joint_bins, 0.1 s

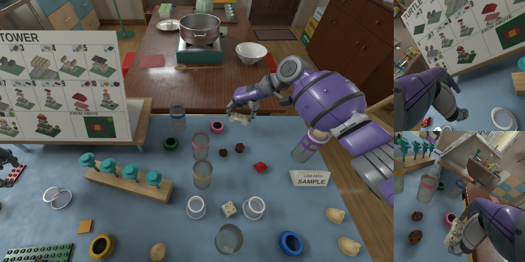R joints 75 32 -43 69 79 -71 -51, 587 -152 853, 0 0 -100, 36 93 0, 38, tips 15 10 125, 16 83 126, 6 44 64, -10 42 57. L joints 14 26 45 121 35 -90 -3, 352 480 888, 0 0 -100, -94 -34 0, 26, tips 14 -18 124, 15 -75 125, 7 -44 74, -10 -40 66. Torso joints 437. Base. Head 0 52. Camera 159 0 1313, 61 0 -79, 0 -100 0

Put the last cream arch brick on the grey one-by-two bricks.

128 132 128 149 129 121 141 63 128 128 128 128 128 128 128 128 128 128 128 128 128 128 128 128 128 128 128 70 128 128 128 128 128 128 128 128 128 128 128 128 128 128 128 128 128 128
